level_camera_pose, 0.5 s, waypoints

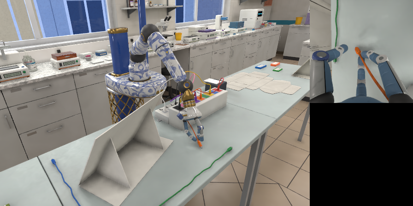R 173 557 784, 16 86 -49, -26 52 81, 26, tips 0 -45 147, 8 4 147, -7 4 147. Base. Camera 593, -2 42 91, 100 4 0
R543639446516586451474552581026t500500500i500500500m500500500 B500500500

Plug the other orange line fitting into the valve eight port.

R543639446516586451474552581017t500514504i499500500m501499500
